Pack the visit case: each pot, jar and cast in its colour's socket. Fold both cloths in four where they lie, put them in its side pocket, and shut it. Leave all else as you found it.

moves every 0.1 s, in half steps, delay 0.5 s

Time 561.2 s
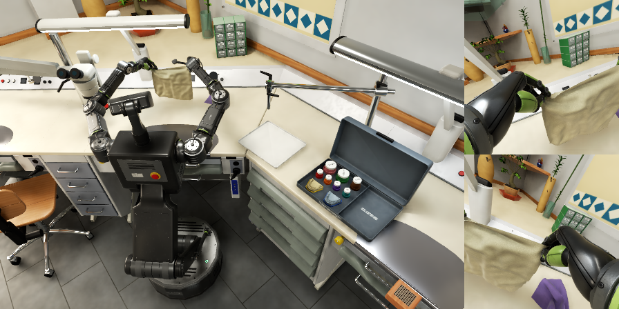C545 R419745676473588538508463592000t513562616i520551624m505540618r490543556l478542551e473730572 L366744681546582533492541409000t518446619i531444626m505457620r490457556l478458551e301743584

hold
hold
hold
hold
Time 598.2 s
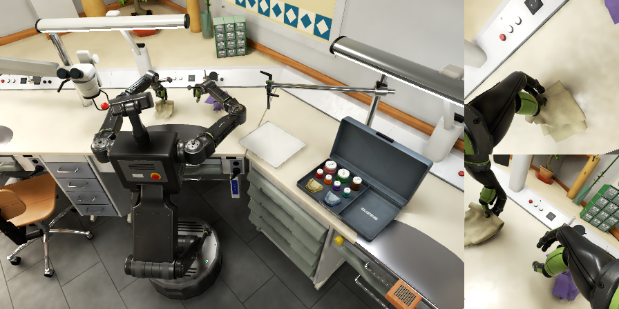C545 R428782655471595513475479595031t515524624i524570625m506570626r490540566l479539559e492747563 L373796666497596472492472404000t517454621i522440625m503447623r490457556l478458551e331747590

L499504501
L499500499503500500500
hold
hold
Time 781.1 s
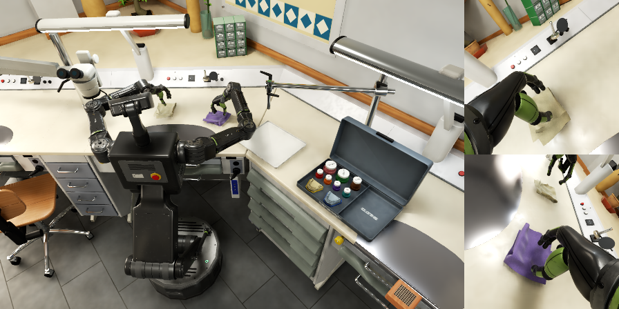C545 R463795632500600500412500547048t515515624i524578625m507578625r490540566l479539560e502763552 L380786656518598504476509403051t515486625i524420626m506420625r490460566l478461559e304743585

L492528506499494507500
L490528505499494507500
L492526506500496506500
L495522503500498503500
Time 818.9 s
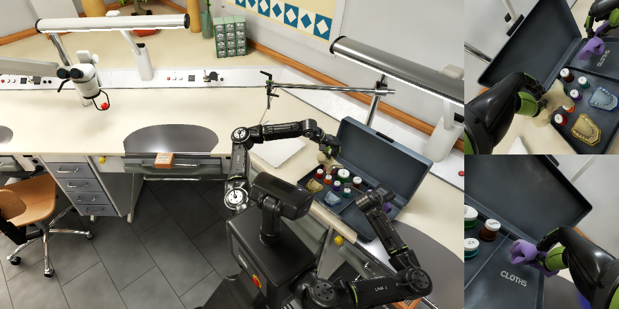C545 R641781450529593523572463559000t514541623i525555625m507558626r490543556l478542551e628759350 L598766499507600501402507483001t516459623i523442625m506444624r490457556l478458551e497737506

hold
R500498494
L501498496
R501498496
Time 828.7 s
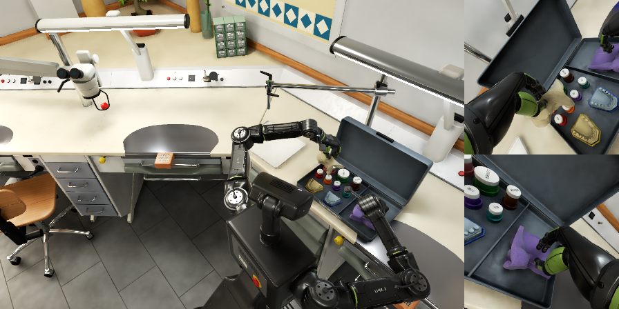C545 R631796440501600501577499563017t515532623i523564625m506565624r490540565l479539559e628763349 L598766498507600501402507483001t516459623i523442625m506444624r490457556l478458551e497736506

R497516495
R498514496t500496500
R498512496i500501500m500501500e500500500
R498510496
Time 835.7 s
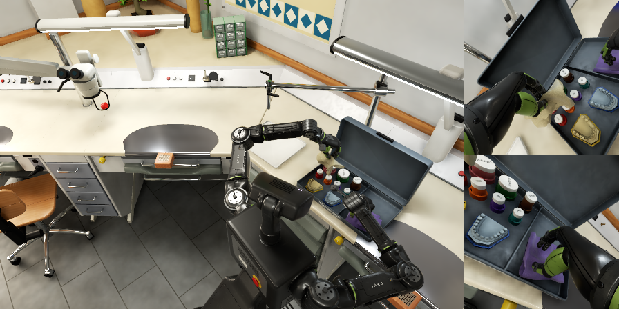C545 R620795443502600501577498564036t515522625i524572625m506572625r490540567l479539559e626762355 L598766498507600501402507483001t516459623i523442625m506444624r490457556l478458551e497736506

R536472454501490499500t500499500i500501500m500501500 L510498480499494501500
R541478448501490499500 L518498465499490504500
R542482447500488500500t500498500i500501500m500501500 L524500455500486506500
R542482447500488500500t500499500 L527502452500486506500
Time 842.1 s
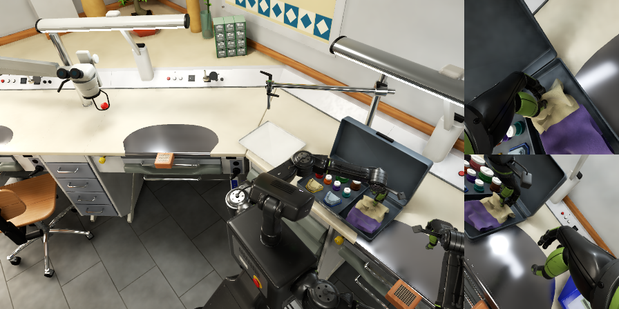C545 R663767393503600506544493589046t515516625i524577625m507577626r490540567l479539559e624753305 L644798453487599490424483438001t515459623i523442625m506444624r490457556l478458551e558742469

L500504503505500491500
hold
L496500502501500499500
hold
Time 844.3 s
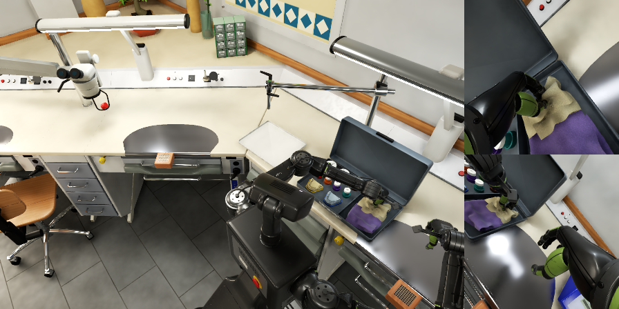C545 R663767393503600506544493589046t515516625i524577625m507577626r490540567l479539559e624753306 L646804455502600501423502437001t515459623i524442625m506444624r490458556l478458551e557743471

Lt500507501i501493501m500492502l500500502
Lr500500502
Lt500503500i500495500m500495501r500500502
Lt500504499i500494500m500493500
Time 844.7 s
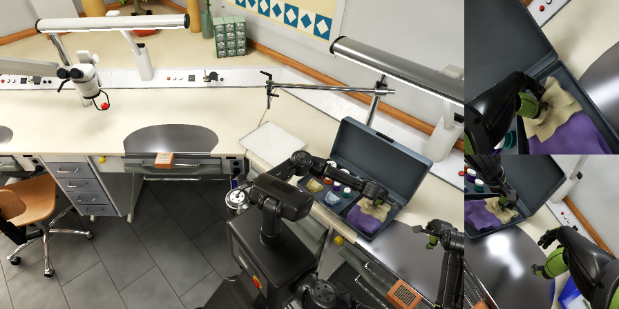C545 R663767393503600507544493589046t515516625i524577625m507577626r490540567l479539559e624753306 L646804455502600502423503437011t515467624i523441625m506441624r490459563l479461558e557743471

Li500494500
Lt500505500i500493501m500492501
Lt500504500
Lt500506500i500492500m500493501
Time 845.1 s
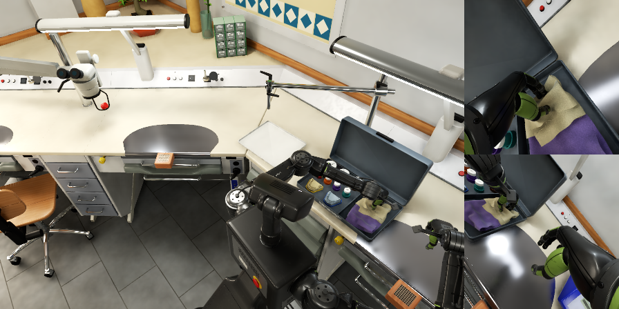C545 R663767393503600507544493589046t515516625i524577625m507577626r490540567l479539559e624753306 L646804455502600502423503437023t515473625i524436625m506435625r490460565l479461560e557743471

hold
Lt500503500i500492499m500493500
Lt501500500i500495500
Lt500503500i500494500m500493500
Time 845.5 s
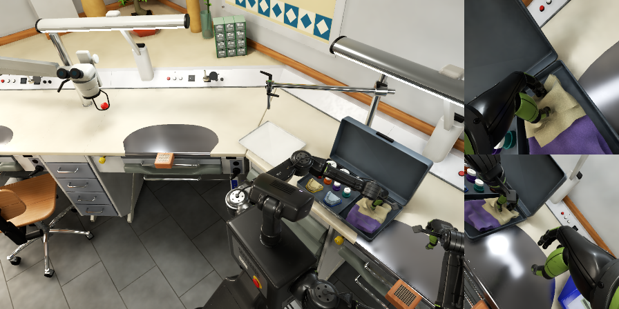C545 R663767393503600507544493589046t515516625i524577625m507577626r490540567l479539559e624753306 L646804455502600502423503437033t515477624i524430625m506429625r490460566l479461560e557743471

Lm500494501
Lt500503501i500497501m501496501
Lt501496500i500501500m500501500l500500499
Lt501488499i500506500m500505500r500500498l500499498
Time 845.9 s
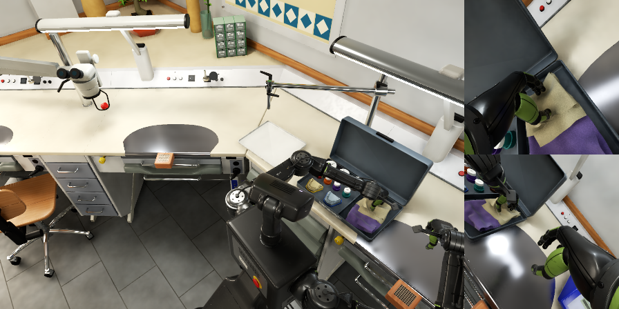C545 R663767393503600507544493589046t515516625i524577625m507577626r490540567l479539559e624753306 L646804455502600502423503437043t515481624i524422625m506423625r490460566l479461560e557743471

Lt501481496i499510499m500509498r500500497l501500497
Lt501483496i499509499m500509498l501499497
Lt500493499m500505500r500500497
Lt500501501i500502500r500500497l501500498
Lt499505502l500500498
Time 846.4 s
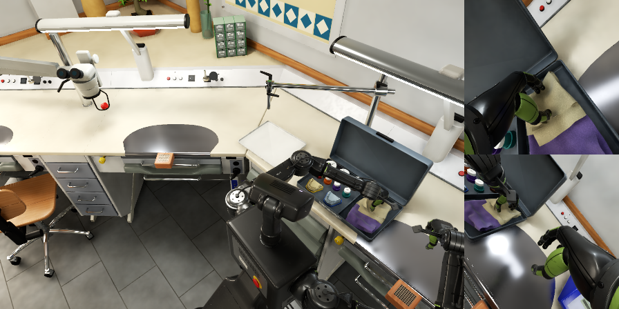C545 R663767393503600507544493589046t515516625i524577625m507577626r490540567l479539559e624753306 L646804455502600502423503437045t515480624i524420625m506421625r490460566l479461559e557743471

Lt500505502i501501501m500500501r499500497l500500498
Lr499499498
Lt500503501r499499500l500499500
Ll500500501
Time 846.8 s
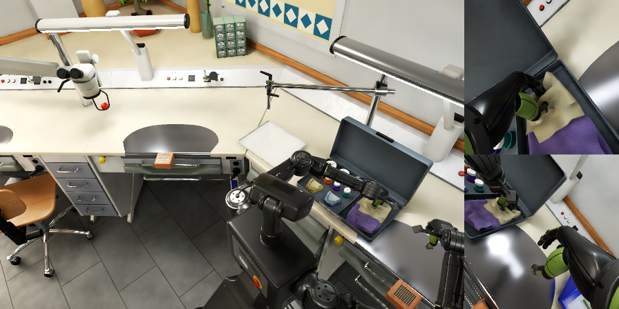C545 R663767393503600506544493589046t515516625i524577625m507577626r490540567l479539559e624753306 L646804455502600502423503437020t516464621i523429624m506430624r491460562l479460556e557743472

L497498500r500500502l500500502
L497492500t500502500r500500503l500501502
L497484500t500503500i500499500r500500502
L497474500t500507501i500497501m500497501r500500502l500500502
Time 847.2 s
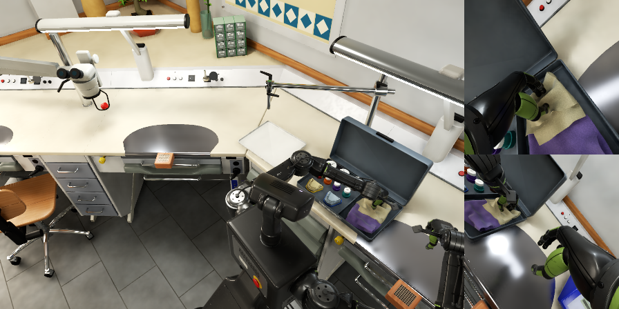C545 R663767393503600507544493589046t515516625i524577625m507577626r490540567l479539559e624753306 L646804455502600502423503437024t516469623i524430625m506430624r490459560l479460554e557743472

L493464502t500510501i500495501m500494501r500501503l501501502
L485454502501500499500t500510500i500495500m500494500l501501503
L480444504t500507500r500500502l501500502e489466509
L479440503501500499500e486462509
L478440504503500497500r500500501e485466511
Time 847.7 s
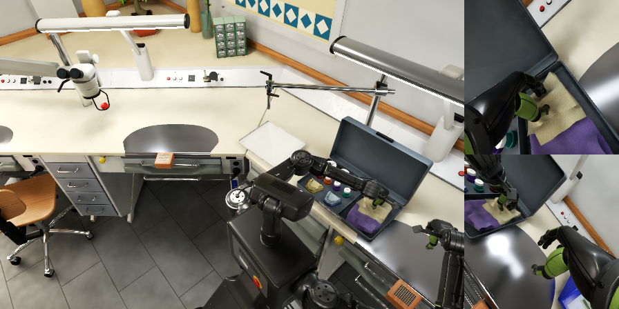C545 R663767393503600506544493589046t515516625i524577625m507577626r490540567l479539559e624753306 L646802455502600502422502437029t515473624i524429625m506429625r490459563l478461557e556742472

L474440509504500496500e477466517
L471436517504500496500
L467432525503500494500
L466432529504500493500
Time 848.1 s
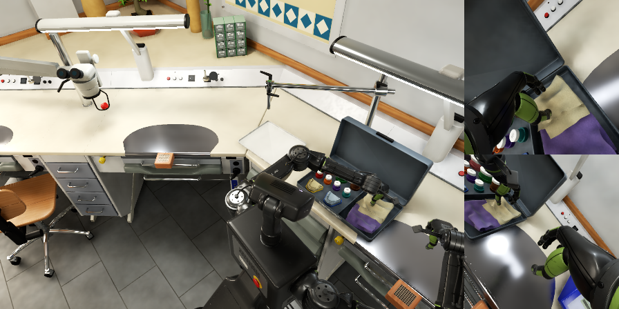C545 R663767393503600507544493589046t515516625i524577625m507577626r490540567l479539559e624753306 L643791455503600503423504437044t515483624i524424625m506424625r490460566l479461559e554735474

L466432529507500493500
L465432527507500493500t500499500
L465432527505500494500e461468519
L466432529505500494500e461466516
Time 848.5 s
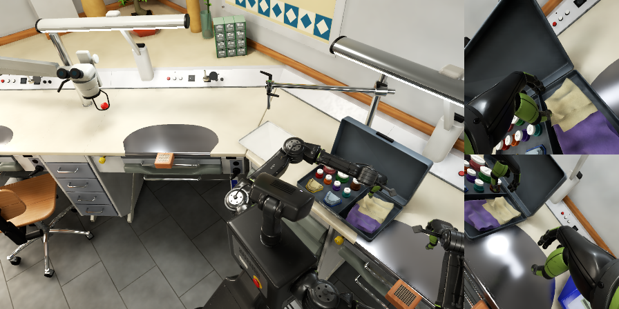C545 R663767393503600507544493589046t515516625i524577625m507577626r490540567l479539559e624753306 L638778459507600505423509437045t515483624i524424625m506423625r490460566l479461560e547728479

L465434530505500494500e461472516
L468434530505500494500e463476515
L474434535505500494500e465478512
L480432541505500494500
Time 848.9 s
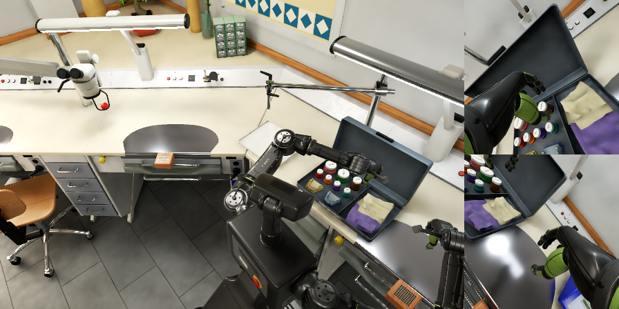C545 R663767393503600507544493589046t515516625i524577625m507577626r490540567l479539559e624753306 L631763465512599510424516438044t515483624i524424625m506423625r490460566l479461560e539721484

L481434542505500494500
L482434541507500493500
L481436542507500493500
L484442536504500493500
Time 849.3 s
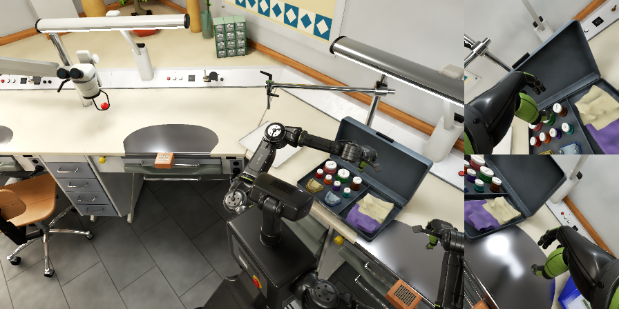C545 R663767393503600507544493589046t515516625i524577625m507577626r490540567l479539559e624753305 L625749472517598514424522438044t515482624i524424625m506423625r490460566l479461560e530715487

L487460526
L494478513501500499500
L496490504501500499500
hold
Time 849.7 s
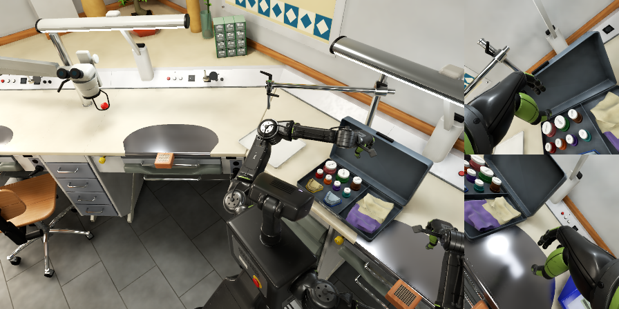C545 R663767393503600507544493589046t515516625i524577625m507577626r490540567l479539559e624753305 L622735481522596518426529440044t515482624i524424625m506423625r490460566l479461560e524712489

L497498500
hold
L501498501501500499500t500502500i500498500m500498500e501494496
L510498504503500497500
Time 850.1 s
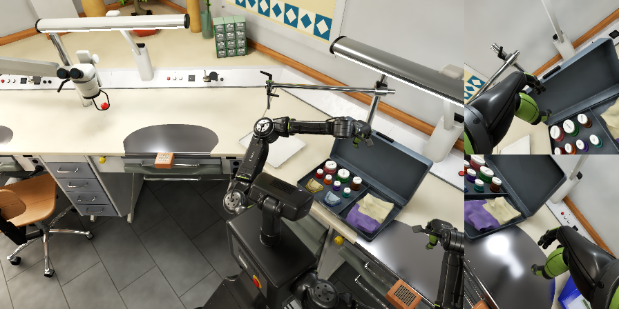C545 R663767393503600506544493589046t515516625i524577625m507577626r490540567l479539559e624753305 L621730485524595519426531440044t515482624i524424625m506423625r490460566l479461560e522711490

L523498507505500494500t500506500i500494500m500495500
L536498511507500493500
L543498512508500491500t500508500i500492500m500492500
L545496513508500488500t500506500
L540498515507500490500t500506500i500494500m500494500
L536498516507500493500t500504500i500497500
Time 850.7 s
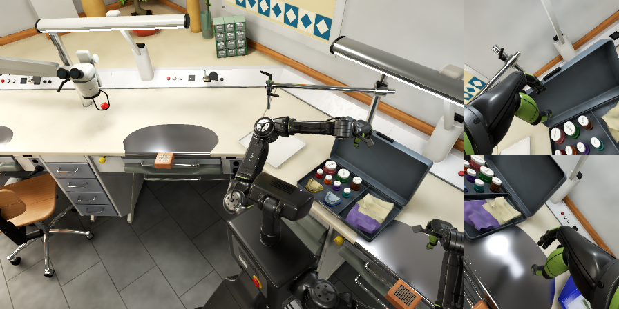C545 R663767393503600506544493589046t515516625i524577625m507577626r490540567l479539559e624753305 L623730485525594521427533440047t515484624i524422625m506422625r490460566l479461560e523711489

L532500518t500503500i500498500m500497500
L530502521503500497500i500499500
L528502522t500502500i500498500m500498500
L527502521e522506485
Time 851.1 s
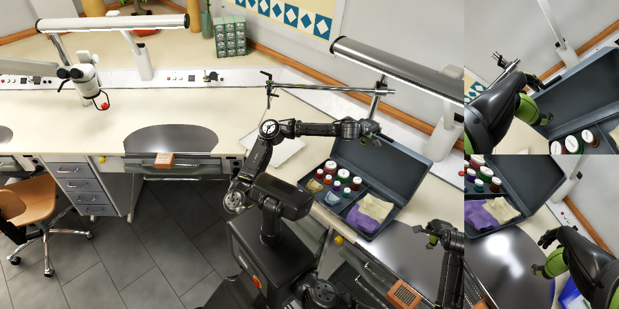C545 R663767393503600506544493589046t515516625i524577625m507577626r490540567l479539559e624753306 L633729488532591525429541442064t515492624i524413625m506413625r490460566l479461560e530713486

L524504521500500497500t500502500e522504485
L525502520i500499500m500499500
L521502519
L515500513501500499500
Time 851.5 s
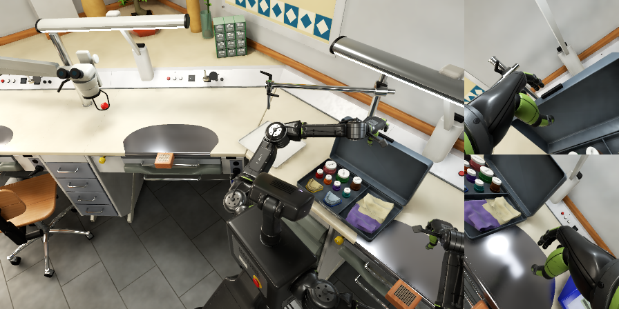C545 R663767393503600506544493589046t515516625i524577625m507577626r490540567l479539559e624753305 L641730492534590528430544444071t515496624i524411625m506410625r490460566l479461560e535715484

L506498508
hold
hold
hold
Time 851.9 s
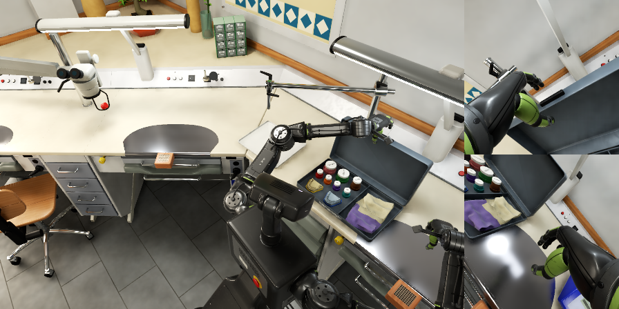C545 R663767393503600506544493589046t515516625i524577625m507577626r490540567l479539559e624754306 L648731496535590528430544444074t515498624i524409626m506409625r490460566l479461560e539716481

hold
L499504501
L499510501499500501500
L500516503496500504500
L499520504495500506500
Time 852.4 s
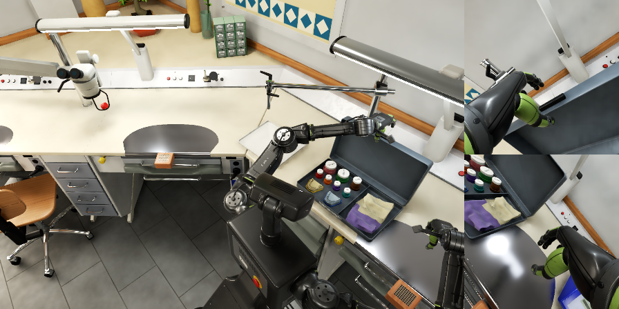C545 R663767393503600507544493589046t515516625i524577625m507577626r490540567l479539559e624754306 L649731498535589528431545444074t515498624i524409626m506409625r490460566l479461560e540717480

L499524504495500506500
L500524503495500506500
L499522501495500506500
L497522500496500504500
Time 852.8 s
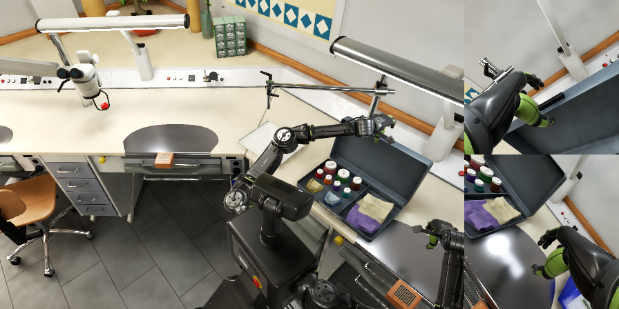C545 R663767393503600506544493589046t515516625i524577625m507577626r490540567l479539559e624754306 L650733498534590527430543443074t515498624i524409626m506409625r490460566l479461560e541718480

L497522500497500503500
L496522502497500503500
L496520502497500503500
L496518502497500503500
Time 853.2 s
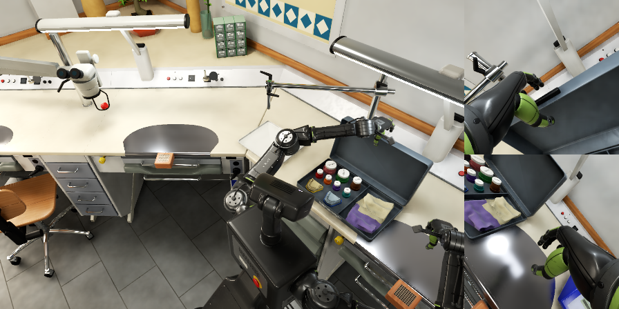C545 R663767393503600506544493589046t515516625i524577625m507577626r490540567l479539559e624754306 L650739499529593524428538442074t515498624i524409626m506409625r490460566l479461560e543720480

L497514500497500503500
L497516500
L499516501
hold
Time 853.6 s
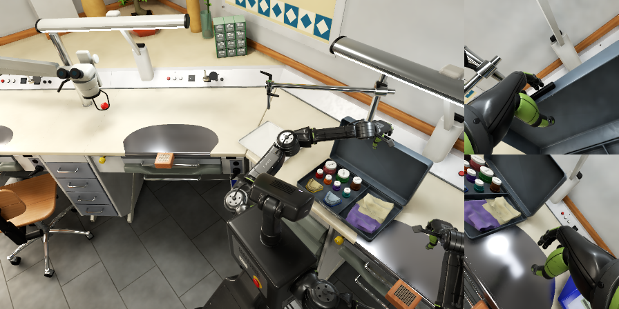C545 R663767393503600506544493589046t515516625i524577625m507577626r490540567l479539559e624754306 L650744499527594522427535441074t515498624i524409626m506409625r490460566l479461560e543722480

hold
hold
L496514499496498502500t500499500m500501500
L493512496495500503500t500495500i500502500m500503500r500500499l500500499
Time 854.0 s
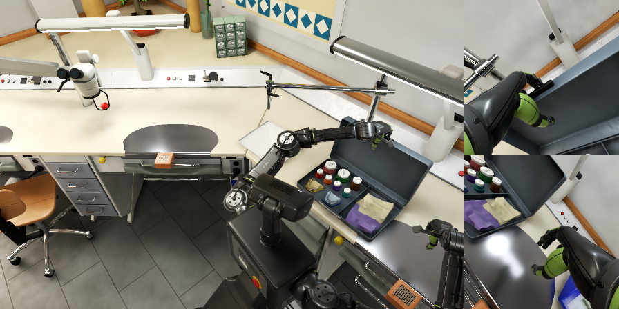C545 R663767393503600507544493589046t515516625i524577625m507577626r490540567l479539559e624754306 L650744498526594522427534441074t515498624i524409626m506409625r490459566l479461560e544723480

L488508492493500505500t500491500i500504500m500505500r500500497l500500497
L484504488493500505500t500494500i500503500m500503500r500500497
L481500486493500505500t500495500i500504500m500504500r500500497l501500497e492490503
L481496486492500506500t500499500i500502500m500502500r500500497l501499498
L481494486493500507500t500498500i499503500m500503500l501499498
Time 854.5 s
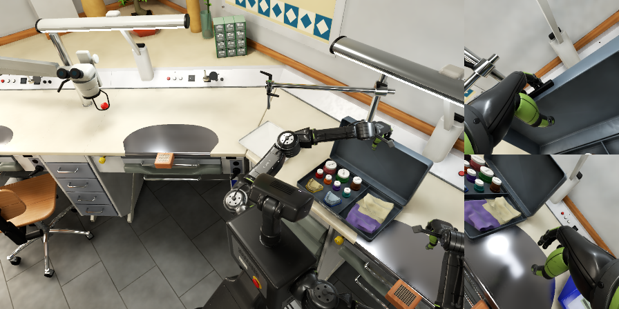C545 R663767393503600507544493589046t515516625i524577625m507577626r490540567l479539559e624754306 L650744498525595521426532441073t515496624i524409625m506409625r490459566l479461559e544723480

L481492486495500506500t500501500i499501500m500502500r500500497l500500498
L479490484495500506500t500499501i500502501l500500498
L478488486495500506500t500501501i500501501r500499497l500500498
L476488484496500504500t500499500i500502500m500502500l500499498
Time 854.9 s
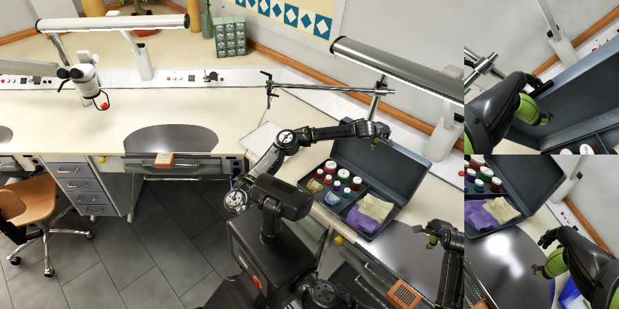C545 R663767393503600506544493589046t515516625i524577625m507577626r490540567l479539559e624753306 L647743496521596517425527439064t515489624i524411625m507411625r490459562l479460556e542720480

L478490486496500504500t500501500i500501500m500501500r500499498
L484492488496500504500t500499500i500501500m500502500l500499499
L490494493t500499500i500501500r500499499
Lt500495499i500505499m500506499r500499499
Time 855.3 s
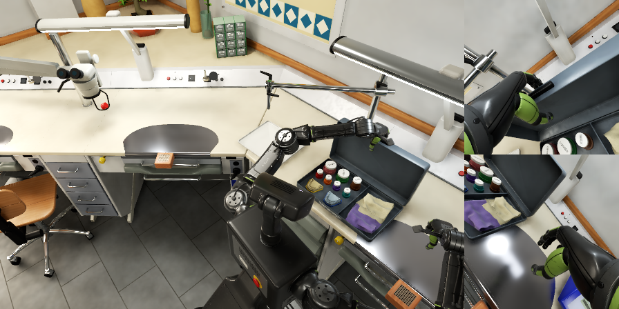C545 R663767393503600506544493589046t515516625i524577625m507577626r490540567l479539559e624753305 L643742492516598514424521438063t515489625i523411626m506411625r490459559l479460553e541719480

L494496500t500495499
Lt500494499i500506500m500507500r500500499
Lt500494499i500506500m500507500
L496498499t500495500i500506500m500507500l500499499
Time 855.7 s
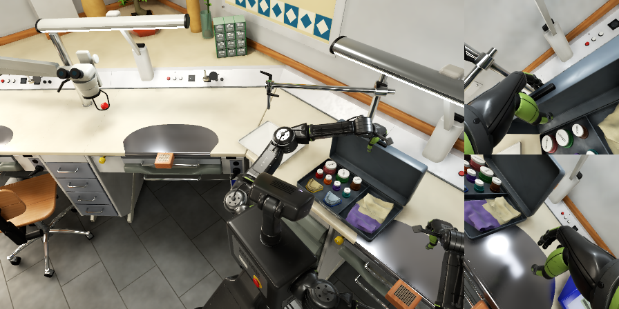C545 R663767393503600506544493589046t515516625i524577625m507577626r490540567l479539559e624753305 L640741490513598512424518438062t515489625i523412626m506412625r490458557l478459552e540718481

L493498496497500500500t500504500i500502500m500502500r500503510l501502508
L490496493496500502500i500501500m500501500
L485494492497500503500
L481494488496500504500t500501500r500500502
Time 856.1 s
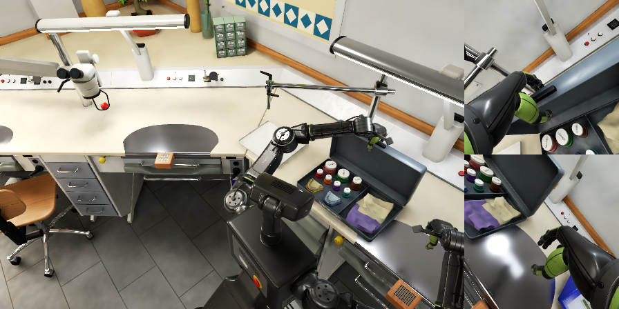C545 R663767393503600506544493589046t515516625i524577625m507577626r490540567l479539559e624753305 L640741490513598511424518438048t515482624i523419625m506419625r490457556l478459551e540717481

L479492487495500506500
L478492486495500506500
L478494486496500504500i501501500m500502500
L479496487497500503500
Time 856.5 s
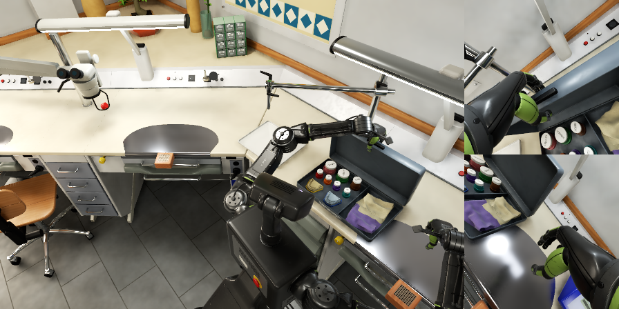C545 R663767393503600506544493589046t515516625i524577625m507577626r490540567l479539559e624753305 L638740489512599510424516437050t515485624i523421625m506420625r490460566l479461559e540717481

L481498486497500503500
L479498484497500503500t500499500i500501500e490490502
L478498486t500500501i499501500
L479498487t500499500
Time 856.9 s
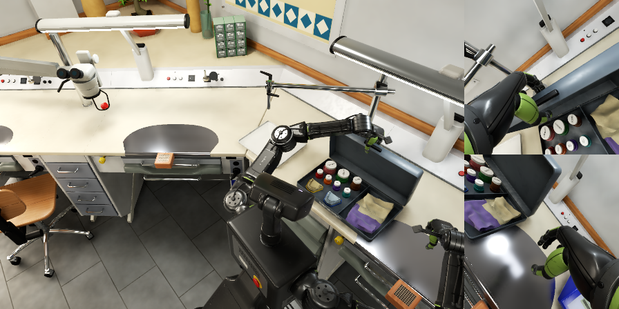C545 R663767393503600507544493589046t515516625i524577625m507577626r490540567l479539559e624753305 L634739486508599506423510437049t515485624i524421625m506421625r490460566l479461559e538716482

L479502487
L478502486501500499500
L478504486t500495500i500503500m500503500r500500499l500500499
L478504486503500497500t500494500r500500497l500500497
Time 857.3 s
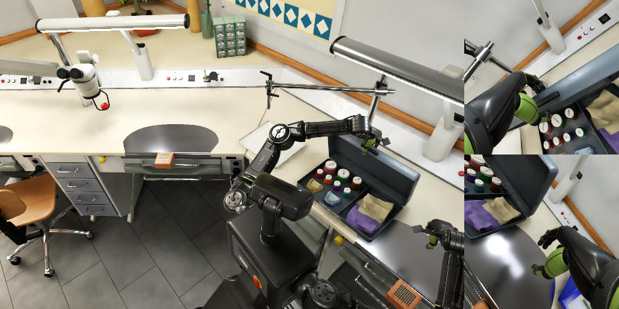C545 R663767393503600507544493589046t515516625i524577625m507577626r490540567l479539559e624753305 L630739482506600505423508437048t515485624i524421625m506421625r490460566l479461559e536714483

L479502487503500497500t500493499i500504499m500504499
L479502487503500497500t500503500i500499500m499500500r500500501l500500502
L485502490i500499500m500499500l500500502
L490500493
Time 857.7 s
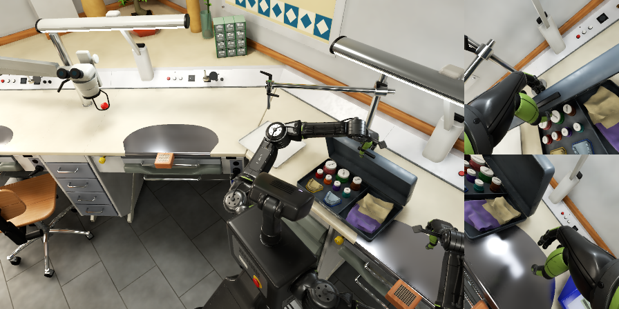C545 R663767393503600506544493589046t515516625i524577625m507577626r490540567l479539559e624753305 L627740479507600506423509437046t515483624i523422625m506422625r490460566l479461559e533714485

Ll500500501
hold
hold
L490502496501500499500
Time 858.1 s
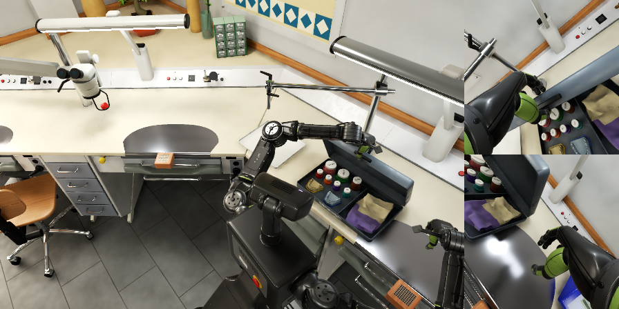C545 R663767393503600507544493589046t515516625i524577625m507577626r490540567l479539559e624753305 L623741476509599508423512437043t515481624i524424625m506423625r490460565l479461559e530714487

L485506492503500497500
L479510487504500496500
L475512483504500496500
L472514480503500494500
L472514480503500494500
